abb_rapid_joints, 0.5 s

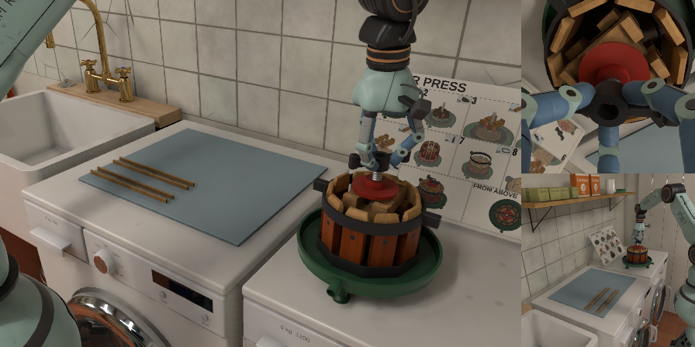R joints 38 33 79 5 59 -149, 479 -361 221, 9 -5 -100, -33 94 -7, 26, tips 0 -20 145, 18 11 146, -19 11 146. Torso joints 313. Base. Camera -162 -547 523, 74 48 -46, 55 -84 1
MoveAbsJ [37.7,33.1,78.7,4.6,58.9,-149.0], vmax, fine, tool0;
g_MoveTo 26.4;
Set_thumb [0.0,-20.3,145.1];
Set_index [18.3,10.6,145.8];
Set_middle [-18.9,11.5,146.2];
Set_torso [312.6];
Set_base [0.0,0.0,0.0];

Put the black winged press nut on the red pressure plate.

MoveAbsJ [37.6,33.4,79.0,4.6,58.2,-149.0], vmax, fine, tool0;
g_MoveTo 11.3;
Set_thumb [0.0,-15.4,143.1];
Set_index [4.3,8.6,139.8];
Set_middle [-3.9,4.5,138.2];
Set_base [0.1,0.1,0.0];
